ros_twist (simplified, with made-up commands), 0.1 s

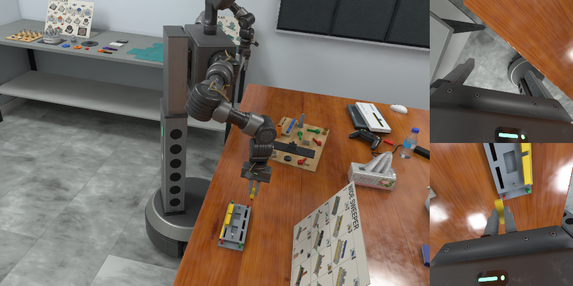R 108 -640 86, 0 1 -100, -88 47 0, 13. L 400 477 192, 0 0 -100, 0 -100 0, 110. Base. Camera -354 -1650 975, 23 82 -53, 97 -23 7

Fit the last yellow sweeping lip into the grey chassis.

right_twist: {linear: {x: -0.171, y: -0.153, z: 0.003}, angular: {x: -0.06, y: 0.03, z: 0.05}}
right_gripper: {position: 0.000}
left_twist: {linear: {x: 0.000, y: 0.000, z: 0.000}, angular: {x: 0.00, y: 0.00, z: 0.00}}
left_gripper: {position: 0.110}
cmd_vel: {linear: {x: 0.000, y: 0.000}, angular: {z: 0.00}}
